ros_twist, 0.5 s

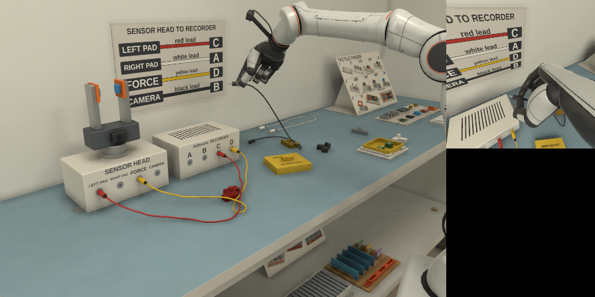R 765 -187 250, 47 28 -84, 49 -87 -1, 0, tips 25 51 154, 27 79 156, 9 64 89, -15 61 80, -31 59 73. Base. Camera 145 871 488, 51 -79 -35, -84 -54 -1

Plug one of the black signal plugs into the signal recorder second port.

twist: {linear: {x: -0.031, y: 0.191, z: -0.061}, angular: {x: -0.02, y: 0.01, z: -0.71}}
gripper: {position: 0.000}
thumb: {thumb_x: 0.000, thumb_y: 0.000, thumb_z: 0.000}
index: {index_x: 0.000, index_y: 0.000, index_z: 0.000}
middle: {middle_x: 0.000, middle_y: 0.000, middle_z: 0.000}
ring: {ring_x: 0.000, ring_y: 0.000, ring_z: 0.000}
little: {little_x: 0.000, little_y: 0.000, little_z: 0.000}
cmd_vel: {linear: {x: 0.000, y: 0.000}, angular: {z: 0.000}}
